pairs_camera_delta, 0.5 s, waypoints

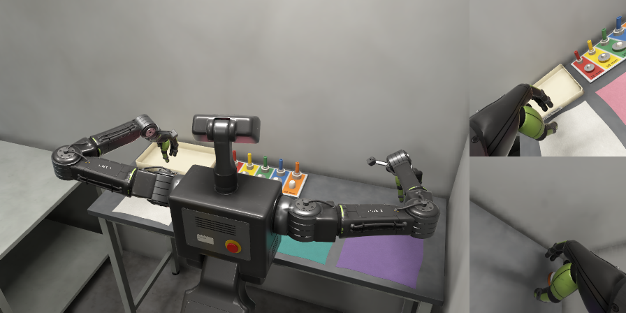R 623 131 1681, 19 86 47, 56 -49 67, 67, tips 15 6 125, 23 88 125, 6 88 125, -10 40 66, -21 39 60. L -253 -2 1792, 5 82 57, -37 55 -75, 29, tips 15 -25 125, 24 -68 125, 6 -69 126, -10 -40 66, -21 -39 60. Base. Camera 1172, -5 -82 -57

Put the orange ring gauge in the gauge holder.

R: position x=+75 y=+25 z=-9 rotation rx=-0.6 ry=+2.8 rz=+0.0 grip=-1 thumb thumb_x=+0 thumb_y=+0 thumb_z=+0 index index_x=+0 index_y=+0 index_z=+0 middle middle_x=+0 middle_y=+0 middle_z=+0 ring ring_x=+0 ring_y=+0 ring_z=+0 little little_x=+0 little_y=+0 little_z=+0 | L: grip=+1 thumb thumb_x=+0 thumb_y=+0 thumb_z=+0 index index_x=+0 index_y=+0 index_z=+0 ring ring_x=+0 ring_y=+0 ring_z=+0 little little_x=+0 little_y=+0 little_z=+0 | base forward=+0 left=+0 turn_left=+0.0
